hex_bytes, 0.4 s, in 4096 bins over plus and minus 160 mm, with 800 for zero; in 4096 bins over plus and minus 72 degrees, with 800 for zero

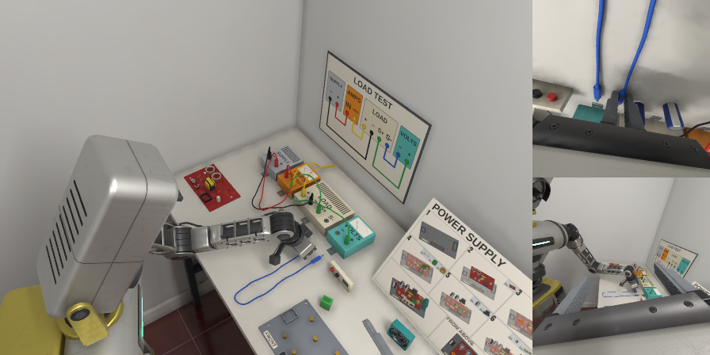R 114 690 291, -37 7 93, 84 -40 36, 110. L 123 1096 761, 38 89 26, -57 0 82, 12. Base. Camera 1961, 0 72 69, 100 0 0

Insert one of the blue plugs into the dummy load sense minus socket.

8008008008008008000007B67F9773800800800FFF800800800
